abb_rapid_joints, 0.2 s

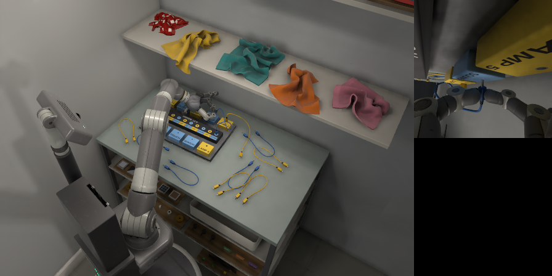R joints -35 48 9 68 -93 90 -7, 746 275 60, 59 -59 -56, 70 72 -3, 5, tips 0 -16 157, 30 126 156, 0 12 160, -30 122 159. Torso joints 533. Base. Camera -233 -691 1381, 46 48 -74, 73 -69 0
MoveAbsJ [-34.8,47.8,8.9,68.5,-92.8,89.7,-6.9], vmax, fine, tool0;
g_MoveTo 5.1;
Set_thumb [0.0,-16.4,157.3];
Set_index [30.3,126.2,155.5];
Set_middle [0.0,11.9,160.1];
Set_ring [-30.3,122.0,159.5];
Set_torso [533.0];
Set_base [0.0,0.0,0.0];

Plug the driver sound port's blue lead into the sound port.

MoveAbsJ [-35.0,47.9,9.0,68.7,-92.9,89.8,-6.7], vmax, fine, tool0;
g_MoveTo 0.0;
Set_thumb [0.0,-13.4,155.3];
Set_index [30.3,126.5,154.9];
Set_middle [0.0,4.9,156.1];
Set_ring [-30.3,122.0,159.7];
